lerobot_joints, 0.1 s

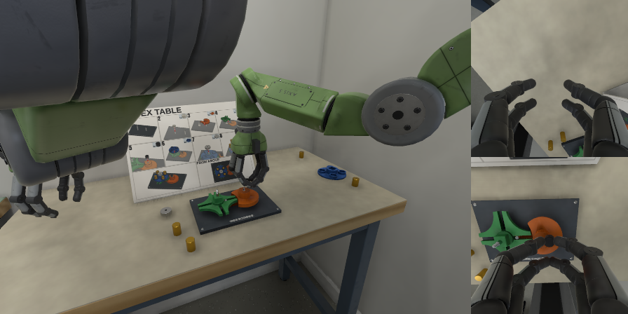R joints -14 -30 60 71 135 126 -107, 413 -115 891, 1 -1 -100, -23 -97 1, 11, tips 18 -14 146, 18 14 145, -18 5 143, -18 -5 143. L joints 15 7 41 55 133 130 -104, 542 322 923, 0 0 -100, 74 -67 0, 43, tips 18 30 146, 18 -30 146, -18 -30 146, -18 30 146. Torso joints 804. Base. Camera -24 217 1183, 78 -51 -37, -56 -83 -3
{"right_j1.pos": -14.5, "right_j2.pos": -29.6, "right_j3.pos": 60.2, "right_j4.pos": 70.9, "right_j5.pos": 134.7, "right_j6.pos": 126.2, "right_j7.pos": -107.1, "right_grip.pos": 9, "right_thumb_x.pos": 18.3, "right_thumb_y.pos": -13.5, "right_thumb_z.pos": 145.8, "right_index_x.pos": 18.4, "right_index_y.pos": 13.8, "right_index_z.pos": 145.4, "right_middle_x.pos": -18.4, "right_middle_y.pos": 4.9, "right_middle_z.pos": 142.9, "right_ring_x.pos": -18.4, "right_ring_y.pos": -5.2, "right_ring_z.pos": 142.8, "left_j1.pos": 15.1, "left_j2.pos": 7.2, "left_j3.pos": 41.4, "left_j4.pos": 54.9, "left_j5.pos": 133.1, "left_j6.pos": 130.0, "left_j7.pos": -104.2, "left_grip.pos": 34, "left_thumb_x.pos": 18.4, "left_thumb_y.pos": 29.6, "left_thumb_z.pos": 146.3, "left_index_x.pos": 18.4, "left_index_y.pos": -29.5, "left_index_z.pos": 146.4, "left_middle_x.pos": -18.4, "left_middle_y.pos": -29.5, "left_middle_z.pos": 146.4, "left_ring_x.pos": -18.4, "left_ring_y.pos": 29.6, "left_ring_z.pos": 146.4, "t1.pos": 804.1, "forward.pos": 0.0, "left.pos": 0.0, "turn_left.pos": 0.0}

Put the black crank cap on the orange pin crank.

{"right_j1.pos": -16.7, "right_j2.pos": -30.0, "right_j3.pos": 60.4, "right_j4.pos": 71.5, "right_j5.pos": 134.7, "right_j6.pos": 127.1, "right_j7.pos": -105.2, "right_grip.pos": 0, "right_thumb_x.pos": 18.3, "right_thumb_y.pos": 5.0, "right_thumb_z.pos": 136.8, "right_index_x.pos": 18.4, "right_index_y.pos": -12.7, "right_index_z.pos": 131.9, "right_middle_x.pos": -18.4, "right_middle_y.pos": -13.6, "right_middle_z.pos": 132.4, "right_ring_x.pos": -18.4, "right_ring_y.pos": 13.3, "right_ring_z.pos": 132.3, "left_j1.pos": 15.1, "left_j2.pos": 7.2, "left_j3.pos": 41.4, "left_j4.pos": 54.9, "left_j5.pos": 133.1, "left_j6.pos": 130.0, "left_j7.pos": -104.2, "left_grip.pos": 35, "left_thumb_x.pos": 18.4, "left_thumb_y.pos": 29.6, "left_thumb_z.pos": 146.3, "left_index_x.pos": 18.4, "left_index_y.pos": -29.8, "left_index_z.pos": 147.0, "left_middle_x.pos": -18.4, "left_middle_y.pos": -29.8, "left_middle_z.pos": 147.0, "left_ring_x.pos": -18.4, "left_ring_y.pos": 29.9, "left_ring_z.pos": 147.0, "t1.pos": 804.1, "forward.pos": -0.2, "left.pos": 0.0, "turn_left.pos": 0.0}
